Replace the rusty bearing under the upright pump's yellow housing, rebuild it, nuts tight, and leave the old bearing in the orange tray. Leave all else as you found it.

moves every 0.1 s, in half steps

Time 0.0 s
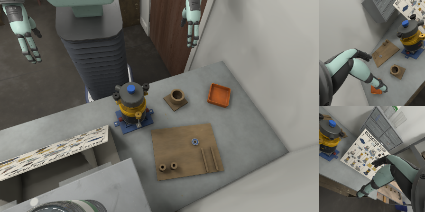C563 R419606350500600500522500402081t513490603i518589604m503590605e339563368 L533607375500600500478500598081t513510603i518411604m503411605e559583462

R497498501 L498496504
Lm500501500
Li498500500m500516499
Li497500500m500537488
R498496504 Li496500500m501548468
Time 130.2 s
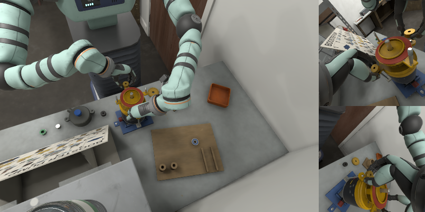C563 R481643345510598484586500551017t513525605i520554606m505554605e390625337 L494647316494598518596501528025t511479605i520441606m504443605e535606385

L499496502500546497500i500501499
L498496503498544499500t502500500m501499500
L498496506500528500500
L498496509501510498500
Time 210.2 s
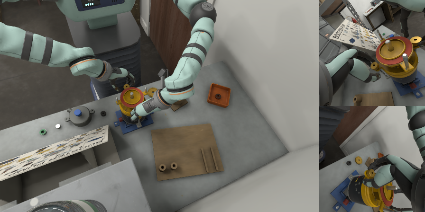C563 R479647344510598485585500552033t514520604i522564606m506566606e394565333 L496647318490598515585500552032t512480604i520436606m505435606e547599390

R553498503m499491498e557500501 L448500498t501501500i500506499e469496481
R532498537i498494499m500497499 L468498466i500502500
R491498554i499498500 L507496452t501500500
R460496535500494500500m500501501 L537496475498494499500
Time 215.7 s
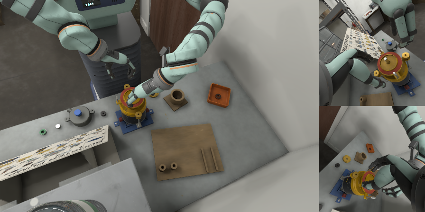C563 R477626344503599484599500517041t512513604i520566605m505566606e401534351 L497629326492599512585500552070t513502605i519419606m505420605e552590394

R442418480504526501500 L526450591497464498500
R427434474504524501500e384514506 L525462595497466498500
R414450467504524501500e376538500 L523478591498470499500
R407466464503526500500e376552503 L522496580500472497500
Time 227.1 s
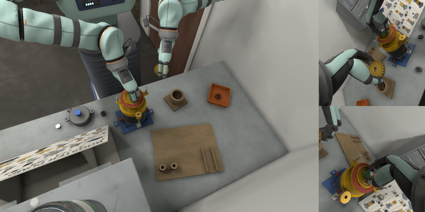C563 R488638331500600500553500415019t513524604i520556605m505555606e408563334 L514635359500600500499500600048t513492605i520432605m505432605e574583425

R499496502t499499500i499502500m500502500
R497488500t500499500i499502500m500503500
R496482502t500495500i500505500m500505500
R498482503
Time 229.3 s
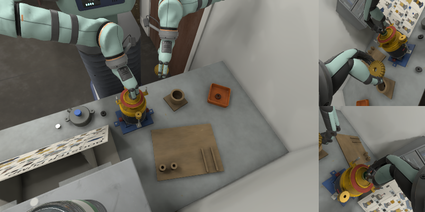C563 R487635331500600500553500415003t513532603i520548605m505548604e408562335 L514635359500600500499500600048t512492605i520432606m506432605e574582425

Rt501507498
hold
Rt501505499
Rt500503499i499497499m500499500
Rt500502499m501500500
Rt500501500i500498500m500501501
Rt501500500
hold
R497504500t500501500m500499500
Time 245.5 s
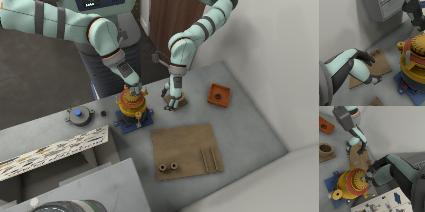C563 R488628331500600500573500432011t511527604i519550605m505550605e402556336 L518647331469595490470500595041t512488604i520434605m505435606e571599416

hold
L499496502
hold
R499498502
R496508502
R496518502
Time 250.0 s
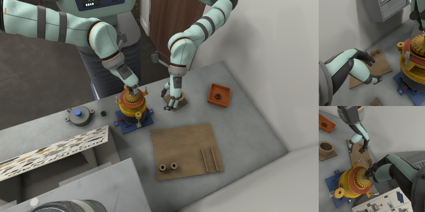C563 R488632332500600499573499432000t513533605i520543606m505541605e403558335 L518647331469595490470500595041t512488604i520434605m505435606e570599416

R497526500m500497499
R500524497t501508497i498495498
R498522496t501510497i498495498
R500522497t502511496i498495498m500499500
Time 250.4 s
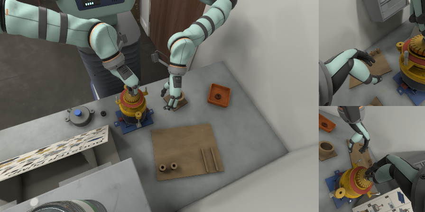C563 R488633332501600499573499432000t512532605i520542605m505538603e403559335 L518647331469595490470500595041t512488604i520434605m505435606e570599416

R500522500
R498522503t502514496i498494498m500499500
R495522504
R493520502t503516495i498493498m500498500
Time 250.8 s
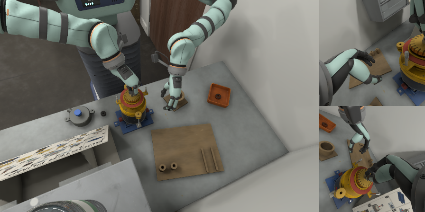C563 R488633332501600499573499432000t512533605i520541605m505538602e403559335 L518647331469595490470500595041t512488604i520434605m505435606e570599416

R492522501
R491522498t503517493i497493497m500496499
R492520497
R495520496t503518492i497492496m499495498
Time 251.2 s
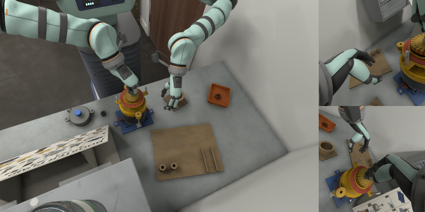C563 R488633332501600499573499432000t512534605i520542605m505538602e403559335 L518647331469595490470500595041t512488604i520434605m505435606e570599416

R498514499t503519492i497490496
R498492499t503521491m499495498
R497470498
R498470499
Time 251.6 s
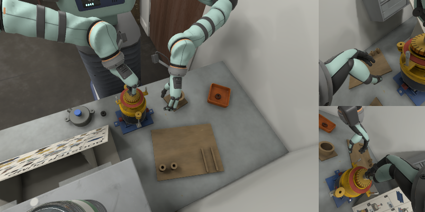C563 R488630331500600500573500431000t512539603i520539605m503537603e402558336 L518647330469595490470500595041t512488604i520434605m505435606e570599416

Rt503514493i497493497
Rt503514493
hold
R498500503
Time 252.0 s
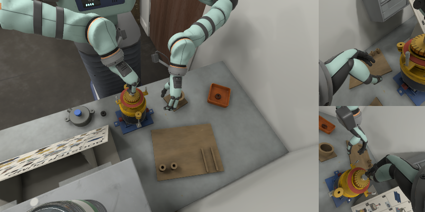C563 R488628332500600500573500432000t512540603i520539605m503537603e402557336 L518647331469595490470500595041t512488604i520434605m505435606e571599416

R496508502
R496518502
R498520503t502507497i499496498m502499499e510508497
R498518503t501499500i501500500m502502501e510508497
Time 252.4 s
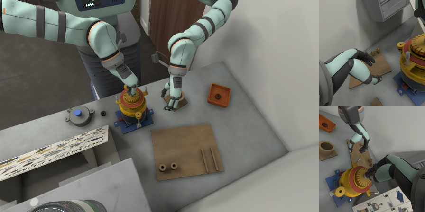C563 R487632332500600500573500431000t512540603i520539605m503537603e403558336 L518647330469595490470500595041t512488604i520434605m505435606e571599416

R498518503t500498500i501501500m502503501
R498524503502500501500t500505497i499498499m501499499
R498524499t501512494i498495497m500495497
R500524497t502515494i497493497m500494497
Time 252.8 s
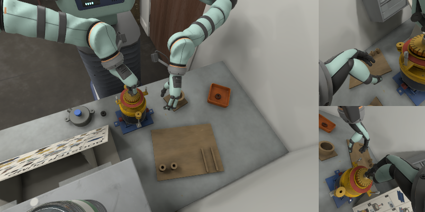C563 R487632332501600499573499431000t513539602i520539604m505538603e403559335 L518647331469595490470500595041t512488604i520434605m505435606e570599416

R500524500
R502524504
R501524506t500512495i497496498m499497498
R500524507t500510496
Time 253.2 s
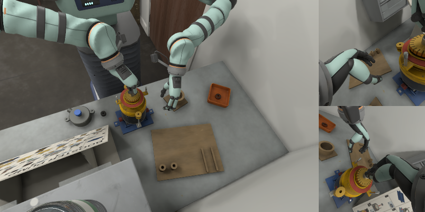C563 R487632332501600500573499431000t514539603i520539604m506538603e403559335 L518647331469595490470500595041t512488604i520434605m505435606e570599416

R498524506m499497499
R495524504t501515493i497493497m499495497
R493524500m499494497
R494524498i498492496
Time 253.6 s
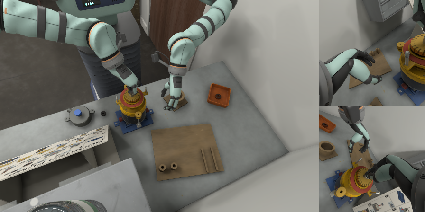C563 R488632332501600500573499432000t513539603i519540605m505538603e402559335 L518647331469595490470500595041t512488604i520434605m505435606e570599416

R496522499
R497516500m499495497
R498494499t500509496i497497498m499498498
R499474502m500498499
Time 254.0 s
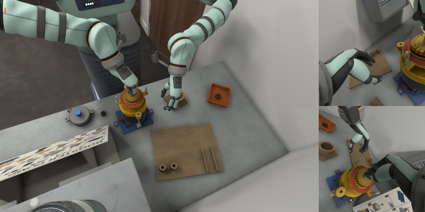C563 R487632332500600500573500431000t513541602i521538604m504538603e403558336 L518647330469595490470500595041t512488604i520434605m505435606e570599416

R498470503t501510495i497496498m500497498
Rt502514494i497493497m500494497
hold
Rt502513494
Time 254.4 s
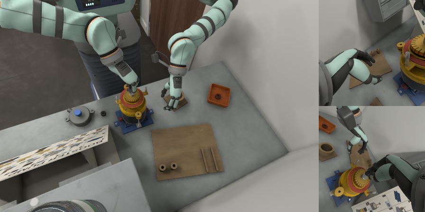C563 R487628332500600500573500431000t513542602i520540605m504538603e402556337 L518647331469595490470500595041t512488604i520434605m505435606e571599416

Ri497492496
Lt500502501i499497501m500503498
Lt500509501i497489501m499515490
Rt502512493i499492497 Lt500517500i495482500m499526475
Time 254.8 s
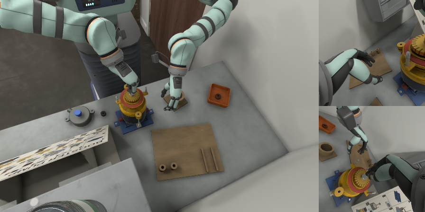C563 R487629332500600500573500431000t512542602i518540605m504538603e402556337 L518647330469595490470500595043t512490605i520430606m505439603e570599416

Ri500492497m500495497 Lt501520499i495481498m500523466
Rt501511492i500493497 Lt501516498i495487497m501514467
Ri499494498 Lm501505483
R499498502t500508494 Lt500503499
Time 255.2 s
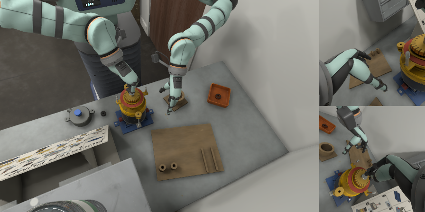C563 R487629332500600500573500431000t512546599i521538604m503536601e402556337 L518647331469595490470500595060t513510603i514412604m505463566e570599416

Rt500506496i499497499 Li499499500m500501497
Rt500505497m501498499
Rt500501499i500501500m501498498 Lm500500497
Rt498488504i501517504m500495492
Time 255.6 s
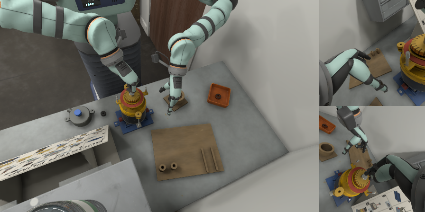C563 R487629332500600500573500431000t514546599i522539605m504534601e402556337 L518647331469595490470500595060t513510603i513411604m505464563e570599416

Rt495468508i500536504m500496476
Rt496454506i498546500m500501467
Rt497452501i495536497m501506470
Rt500468497i495522495m501507484
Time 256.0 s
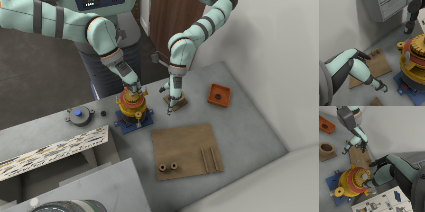C563 R487629332500600500573500431037t510506607i521580607m504533568e402556337 L518647331469595490470500595060t513510603i513411604m505464562e570599416

Rt501482496i496510497
Rt501492498i496507498
Ri496505498
Rt501501500i497499500 L499496502t500495501i500502500
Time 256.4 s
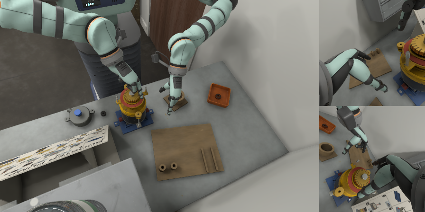C563 R487629332500600500573500431061t511489603i515588604m505536563e402556337 L518647331469595490470500595060t513510603i513411604m505464562e570599416

R492480501501502498500t501507501i498493501 L496472502t500488501i500507501
R480462500502504497500t501512501i499489501 L493442502t500484501i500511501
R457466497504506495500t501516501i499488500 L483418502t500486501i500515501
R432484493504508495500t500514501i499488500 L470406502t500487500i500514500
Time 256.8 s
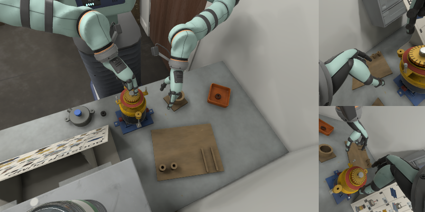C563 R483623331502600502571500429045t512500604i513578605m505536563e395553338 L517636331469595490470500595041t513496604i513422605m505464562e571593416

R412506490506508495500t500513500i499488500 L452410503t500487500i500513500e484444475
R402526490508508493500t500512500i500487500 L435424503t500494500i500512500
R400540489508510493500t501500500i500499500 L419448503t500496500i500505500
R403546488508510493500t501508499i501491499m501500498 L408472505i500505500
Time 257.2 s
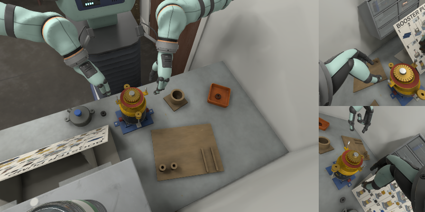C563 R463628329508599506566500425025t512513604i513565605m505536563e374558339 L504621331469595490470500595023t513486605i513437605m505464562e565582408

R407548489508510493500t500501500i500496500m501500500 L400492506t500498500i500502500
R408550492505510494500t500503500 L394506507t500500499
R411552492505508494500t500501500i500498500 L395518508t500491498i501510498m500500499
R413556491506508492500t500513498i501488498m500500498 L398530507t500499500i500501500m500499500
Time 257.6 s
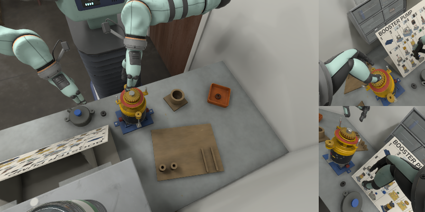C563 R442640326514598510560500420021t513515604i513561605m506536563e354568346 L481622332470595490470500595019t513484604i513440605m505464562e553580395

R418562492506510492500t500503500i500501500m499500500 L402540506t501491499i501508499m500500499
R422568493505510494500i500503500 L404548507t500502501i499495501m500500501
R432576493505510494500m500500501 L414558507
R441582495506510492500 L421568507
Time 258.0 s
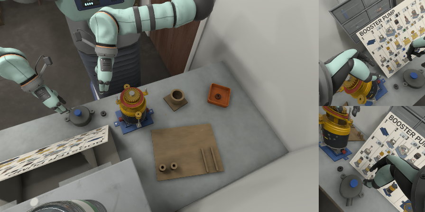C563 R425656324521597513554500416017t513519604i513561605m505536562e342575354 L459633333470595490470500595016t513481604i513441605m505464562e537586383

R455586496506510492500 L432576506
R468588498503508492500e500550487 L441584505
R482576501502506494500e507548485 L451592505e469540491
R493554502e507542488 L464598505e458568498
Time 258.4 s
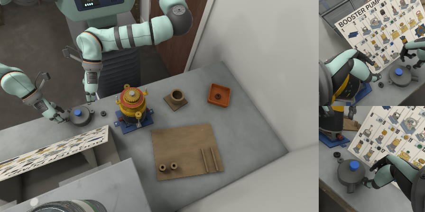C563 R417675324528595516549500413018t513518604i513562605m505536562e341585353 L445653333469595491470500595019t513482604i513439605m505463563e523597379

R500528503500502500500 L476600504e467582507
L485602506e473574509
L495584504499500502500e480556510
L499560502
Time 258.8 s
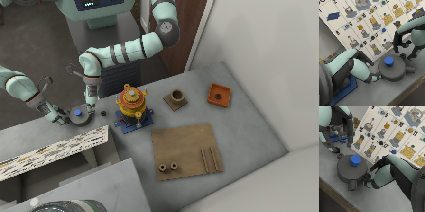C563 R417679324528595516548500412018t513518604i513562605m505536562e341588352 L441675334469595490470500595019t513482605i513439605m505463563e517613380

L500532503
hold
hold
hold
hold
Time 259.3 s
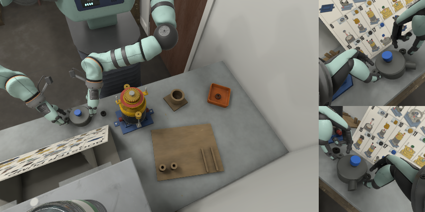C563 R417679324528595516548500412018t513518604i513562605m505536562e341588352 L441679334469595490470500595019t513482604i513439605m505463563e516616381

R503496502 L503498502
L503496502
R503496502 L503496502
hold
hold
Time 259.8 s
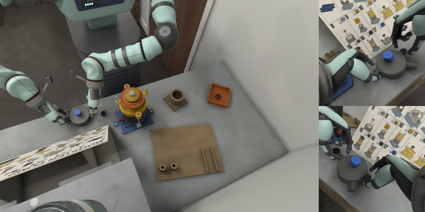C563 R418679324528595516548500412018t513518604i513562605m505536562e342588352 L442679334469595490470500595019t513482605i513439605m505463563e517616381

R502514501t500502500 L500512503t500498500i500502500
R503528500t500505500i500496500 L502526501t500494500i500505500
R503518500t500505500 L502520501
Rt500505500 Lt500495500i500505500
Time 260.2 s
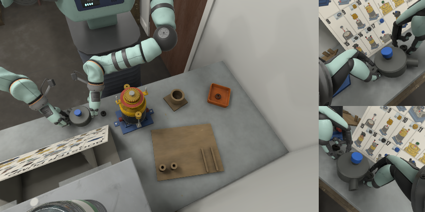C563 R418683323528595516548500412014t513521604i513559605m505536562e343591351 L442683333469595490470500595013t513478605i513442605m505463563e516618382

Rt500504500i500496500 Lt500496500i500505500
Rt500504500 Lt500496500i500505500
Rt500499500i500497500 Li500505500
Rt500498500i500496500 Lt500501500i501506500
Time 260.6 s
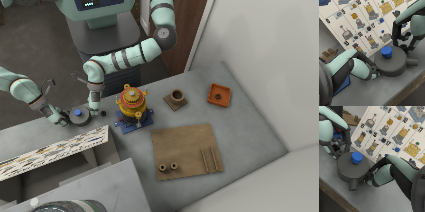C563 R418683323528595516548500412010t513524605i513556605m506536562e343591351 L442683334469595490470500595007t513475605i513447605m505463563e516618382

Lt499498500i500502500
Ri500496500 Lt500490497i501508497m500500498
Ri500496500 Lt501485496i502511496m500500497
Ri500496500 Li502510496
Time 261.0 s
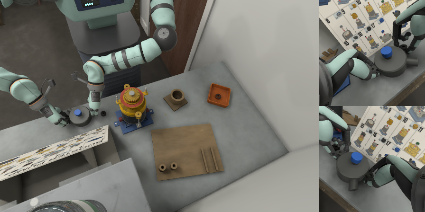C563 R418683323528595516548500412010t513522605i513551605m506536562e343591351 L442683334469595490470500595004t513474604i513450605m505463561e516618382

Rt500502500i500499500 Lt501486496i502511496m500500497
Rt501512497i502491497m500500499 Li502512496m500500497
R500494503t502520494i503484493m500500497 L503490502
R500488503t501516496i502487495 L502486501m500500497
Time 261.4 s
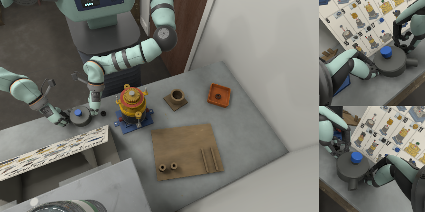C563 R418683323528595516548500412006t513524604i514549605m506536561e343591351 L442683334469595490470500595003t513472604i514449605m505463558e516618382

R500482500t501515495i502486494m500500497 L500482503
R500480503498498499500t500517494i502484493m500500497 L502478504t501485495i502515494m500500497
R499484504t501520493i503481492 Lt501483494i502517493
R500488503500500500500t501522492i504479490m500500497 L502488504t502481492i503519491m500500498
